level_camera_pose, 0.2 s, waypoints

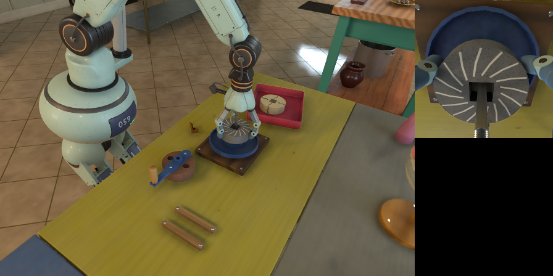R 105 558 723, -1 100 0, 87 0 49, 91, tips 0 -57 147, 46 25 147, -45 24 147. Base. Camera 638, 2 64 77, 100 -3 0
R526640431499600500587500549091t500500500i500500500m500500500 B500500500

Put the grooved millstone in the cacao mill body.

R526640431499600500587501549101t500495500i505503500m495504500
